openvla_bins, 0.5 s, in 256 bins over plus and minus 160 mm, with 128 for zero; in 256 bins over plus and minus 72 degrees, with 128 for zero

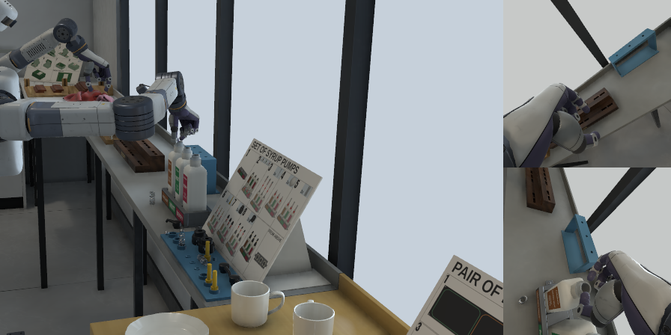R -221 -76 2101, -4 97 25, 33 -23 92, 11, tips 17 28 106, 18 66 108, 6 43 74, -10 41 66, -22 39 59. L -536 -279 2390, -4 97 25, -93 6 -36, 23, tips 15 -21 124, 15 -73 126, 6 -43 74, -10 -40 66, -22 -39 59. Base. Camera 659, 4 -97 -25

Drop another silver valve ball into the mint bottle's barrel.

120 136 69 128 137 130 30 128 128 128 128 128 128 128 128 128 128 128 128 128 128 128 128 128 128 128 128 128 60 128 128 128 128 128 128 128 128 128 128 128 128 128 128 128 128 128 128
